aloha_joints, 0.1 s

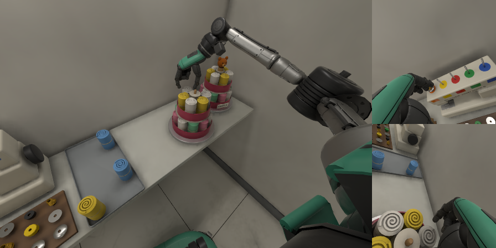R joints 86 50 -67 70 106 -77 -49, 597 -260 208, -2 0 -100, 40 91 -1, 31, tips 15 14 124, 15 78 126, 6 43 70, -10 41 63, -22 40 57. L joints 113 105 -71 133 79 -97 54, 353 417 340, 1 0 -100, -86 -51 -1, 96, tips 15 12 123, 21 -106 124, 4 -106 125, -13 -107 122, -28 -104 102. Torso joints 239. Base. Head -24 39. Camera 135 -35 512, 62 -31 -72, -40 -91 5
[1.978, 1.834, -1.237, 2.326, 1.380, -1.692, 0.938, 1.00, 0.015, 0.012, 0.123, 0.021, -0.106, 0.124, 0.004, -0.106, 0.125, -0.013, -0.107, 0.122, -0.028, -0.104, 0.102, 1.508, 0.874, -1.171, 1.214, 1.851, -1.347, -0.863, 0.33, 0.015, 0.014, 0.124, 0.015, 0.078, 0.126, 0.006, 0.043, 0.070, -0.010, 0.041, 0.063, -0.022, 0.040, 0.057, 0.239, 0.000, 0.000, 0.000, -0.417, 0.681]

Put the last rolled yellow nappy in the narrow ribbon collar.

[1.976, 1.835, -1.239, 2.326, 1.378, -1.688, 0.938, 1.00, 0.015, 0.012, 0.123, 0.021, -0.106, 0.124, 0.004, -0.106, 0.125, -0.013, -0.107, 0.122, -0.028, -0.104, 0.102, 1.538, 0.884, -1.191, 1.362, 1.817, -1.300, -0.676, 0.38, 0.015, 0.011, 0.124, 0.015, 0.082, 0.126, 0.006, 0.043, 0.074, -0.010, 0.041, 0.064, -0.022, 0.040, 0.058, 0.240, 0.000, 0.000, 0.000, -0.418, 0.680]
